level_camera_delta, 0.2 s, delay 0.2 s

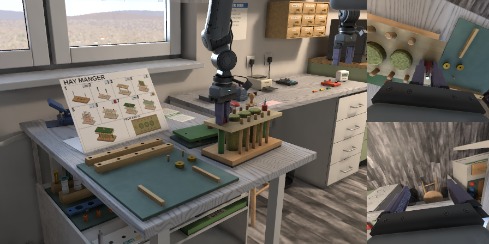R 728 211 1574, 0 100 0, -81 0 -58, 94. L 134 351 1133, 1 100 1, -69 1 -73, 21. Base. Camera 1253, 0 30 95, 100 0 0

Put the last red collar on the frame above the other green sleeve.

R500500500 L500500500500500500511 B500500500
